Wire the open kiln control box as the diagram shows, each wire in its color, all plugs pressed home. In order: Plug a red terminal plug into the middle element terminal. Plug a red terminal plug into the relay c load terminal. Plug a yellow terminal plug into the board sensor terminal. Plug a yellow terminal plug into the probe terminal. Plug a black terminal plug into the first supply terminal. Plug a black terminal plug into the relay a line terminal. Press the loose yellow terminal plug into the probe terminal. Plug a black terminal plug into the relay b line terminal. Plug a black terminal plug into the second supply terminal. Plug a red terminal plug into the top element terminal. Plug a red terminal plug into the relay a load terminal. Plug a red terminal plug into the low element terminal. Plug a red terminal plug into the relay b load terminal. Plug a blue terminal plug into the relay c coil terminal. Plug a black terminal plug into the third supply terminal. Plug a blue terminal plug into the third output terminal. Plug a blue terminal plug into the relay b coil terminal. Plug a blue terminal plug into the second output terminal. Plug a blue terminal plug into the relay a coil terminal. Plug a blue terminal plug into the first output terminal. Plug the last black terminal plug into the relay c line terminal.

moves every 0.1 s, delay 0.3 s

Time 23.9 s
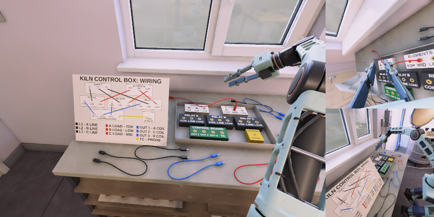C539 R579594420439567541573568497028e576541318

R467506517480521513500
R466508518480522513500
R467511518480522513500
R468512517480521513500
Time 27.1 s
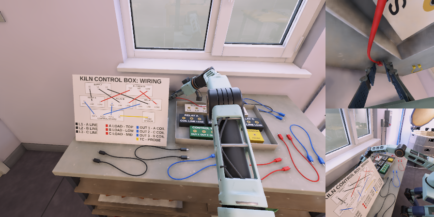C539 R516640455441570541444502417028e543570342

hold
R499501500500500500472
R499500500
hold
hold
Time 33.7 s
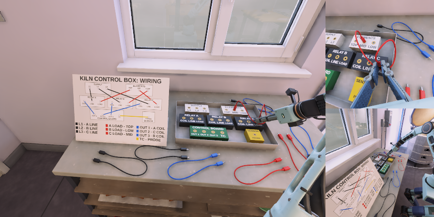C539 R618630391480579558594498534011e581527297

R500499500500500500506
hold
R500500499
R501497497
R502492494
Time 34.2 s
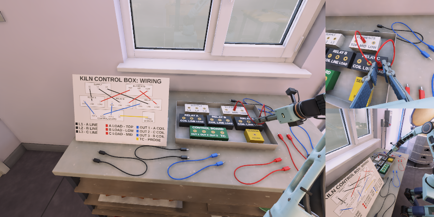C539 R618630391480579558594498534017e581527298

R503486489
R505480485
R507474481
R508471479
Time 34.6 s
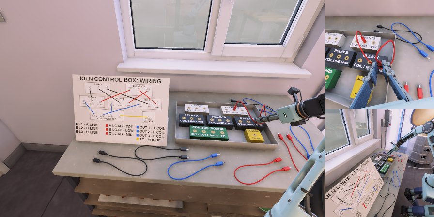C539 R619627388480579558594498534017e580525295

R509466475
R508463475
R500459486499498500500
R490457500497497498500
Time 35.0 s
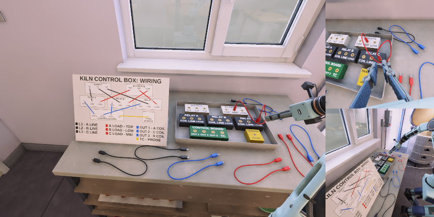C539 R622616381481579558594498534017e577520290

R474459513493493495500
R459464522490489492500
R450476529489488492500
R447486531490487494500
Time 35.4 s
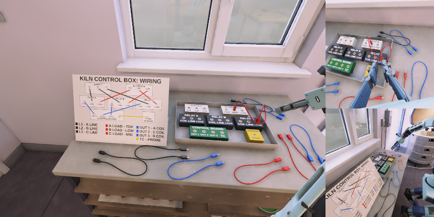C539 R620598376481581555593497537017e571515284

R444494531491487497500
R443499531493487499500
R444503530495487501500
R443506530496486503500
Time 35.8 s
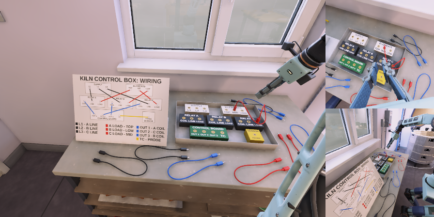C539 R595589390481591536583495556017e561514292

R442509530497487504500
R442510529498488505500
R442512528500488507500
R444514527501488508500
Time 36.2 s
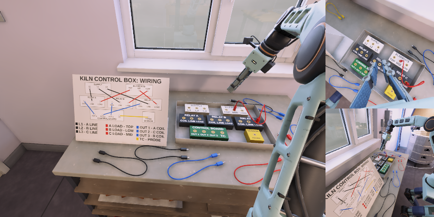C539 R570591403472593525570502571017e558520304

R442516526502488509500
R441518525504489510500
R442519524505490511500e493520521
R442519523505491512500
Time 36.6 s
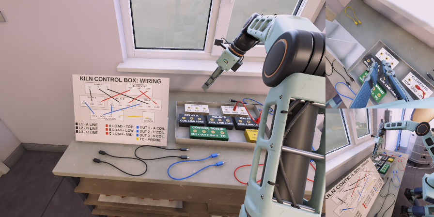C539 R545597415458589518555509583017e556529316

R442521522506492512500
R442522521507492512500
R443522518508493512500
R442524517508493513500
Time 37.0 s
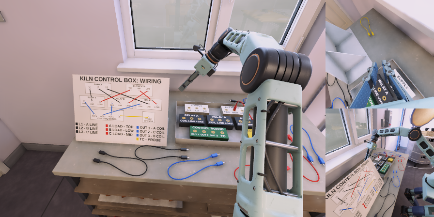C539 R523604423444581517543511590017e554537324

R443525515508494513500
R442527514509495512500
R441527511509496512500
R444526508508497511500
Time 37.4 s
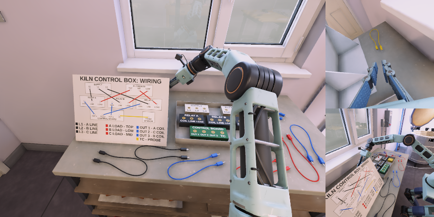C539 R495616432427566517529507595017e551551334

R451525505506499508500
R460520503504500505500
R471513501
R481510500
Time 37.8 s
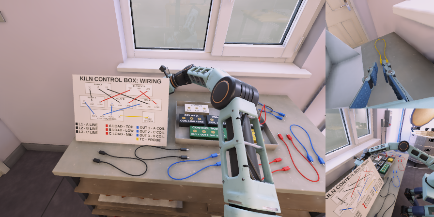C539 R471627435417552519523501597017e546564340

R491504500
hold
hold
hold
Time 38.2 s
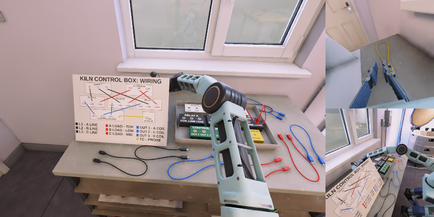C539 R461631436416550520523500597017e542568342

R500504503
R499508505500501500500
R498511505
R499511504
R500512503
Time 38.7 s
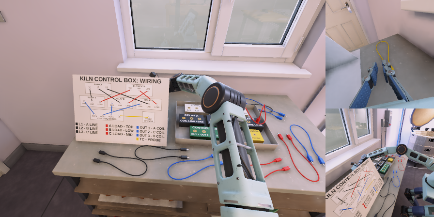C539 R461633437416550520524500597017e542569342

R500511501
R500509500
R500508500
R500507500
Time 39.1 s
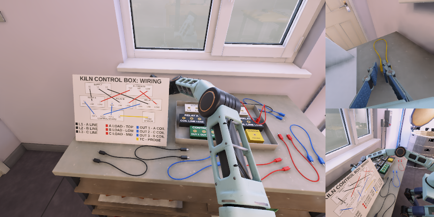C539 R461638438416550521524500597017e541574343

R500505500
R500504500
hold
R500502500
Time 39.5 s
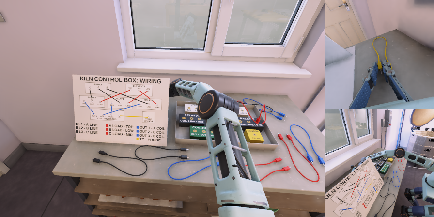C539 R461641438416550521524500597017e541575344

hold
hold
R500501500500500500483
R500500500
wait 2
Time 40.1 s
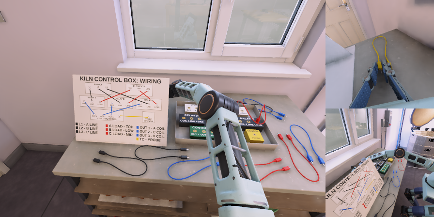C539 R461641438416550521524500597017e541576344

hold
hold
R505488501
R513474501
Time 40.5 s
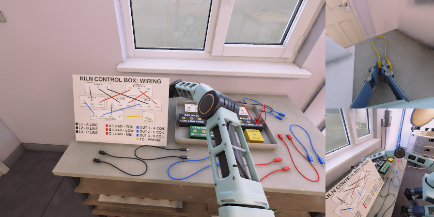C539 R461641438416550521524500597011e541575344

R527461499e512472492
R538458494500500499500
R548461490499502499500
R554471486499503499500
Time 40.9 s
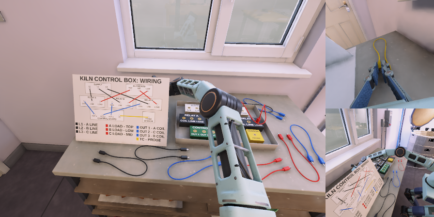C539 R465634438416550521525500597011e544568342

R559479483499504499500
R560484481498504499500
R560489480498504499500
R561493479499504498500
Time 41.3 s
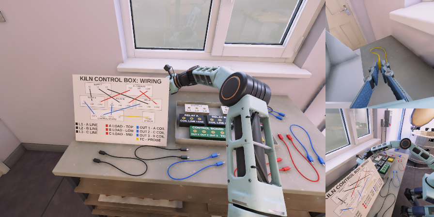C539 R483620434418551524528499596011e554555335

R560497477499504498500
R561500477499505498500e522483476
R560503477499505499500e520487478
R559505477499505499500
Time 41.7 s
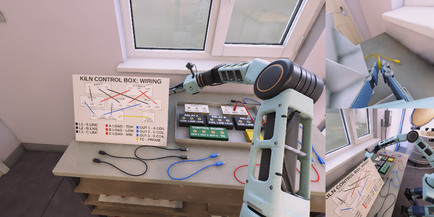C539 R512615424421553530536500593011e570542321

R560508476499505499500
R558510476499505499500
R557512477499505499500
R557513476499505499500
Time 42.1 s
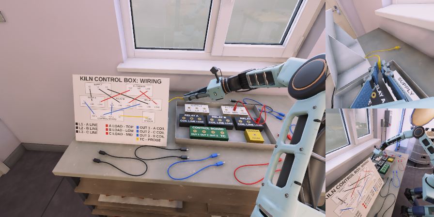C539 R538616414425555536543500590011e580537311

R558517475500505499500
R554518475500505499500
R547520477500505499500
R536518482500504500500
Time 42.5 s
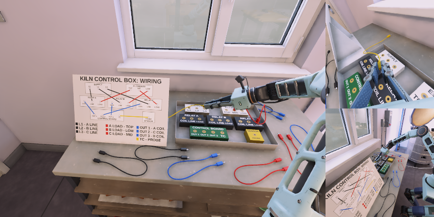C539 R564621404429557542550500586011e589537303

R525515487
R516511491
R507507495499500499500
hold
